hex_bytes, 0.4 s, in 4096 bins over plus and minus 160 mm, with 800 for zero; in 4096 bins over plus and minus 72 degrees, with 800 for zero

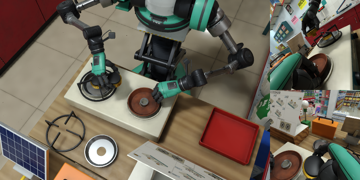R -123 940 608, 52 84 -16, -30 0 -95, 60, tips 15 9 124, 24 83 126, 6 85 125, -10 43 56, -22 42 51. L 68 1040 581, -40 92 1, 90 39 18, 0, tips 16 -37 123, 21 -51 125, 4 -49 124, -13 -49 122, -28 -51 110. Base. Camera 1150, -3 86 51, 100 3 0

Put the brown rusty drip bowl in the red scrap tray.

80080080080080080087380080080080080080080080080080080080080080080082476268291880C81FFFF7EF8058018018137F280080080080B81D7EA80C80A7F7800800800
